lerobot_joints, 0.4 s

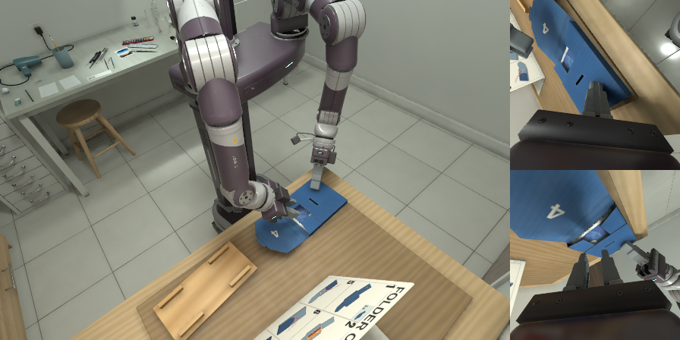R joints 32 43 50 77 -110 -42 31, 409 -242 874, 25 59 -77, -80 57 18, 26. L joints -29 70 17 101 -33 -46 84, 388 -94 821, 26 -59 -76, -30 70 -65, 0. Torso joints 810. Base. Camera 688 -623 1558, -50 46 -74, 73 68 -7
{"right_j1.pos": 32.2, "right_j2.pos": 42.8, "right_j3.pos": 50.3, "right_j4.pos": 77.0, "right_j5.pos": -110.1, "right_j6.pos": -42.4, "right_j7.pos": 30.6, "right_grip.pos": 27, "left_j1.pos": -29.0, "left_j2.pos": 69.5, "left_j3.pos": 16.8, "left_j4.pos": 101.2, "left_j5.pos": -32.9, "left_j6.pos": -46.5, "left_j7.pos": 83.7, "left_grip.pos": 0, "t1.pos": 810.3, "forward.pos": 0.0, "left.pos": 0.0, "turn_left.pos": 0.0}

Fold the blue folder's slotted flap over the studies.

{"right_j1.pos": 39.0, "right_j2.pos": 43.4, "right_j3.pos": 48.8, "right_j4.pos": 78.8, "right_j5.pos": -106.5, "right_j6.pos": -43.7, "right_j7.pos": 38.7, "right_grip.pos": 27, "left_j1.pos": -29.0, "left_j2.pos": 69.9, "left_j3.pos": 16.7, "left_j4.pos": 100.8, "left_j5.pos": -32.6, "left_j6.pos": -46.0, "left_j7.pos": 83.7, "left_grip.pos": 0, "t1.pos": 809.9, "forward.pos": 0.0, "left.pos": 0.1, "turn_left.pos": 0.0}
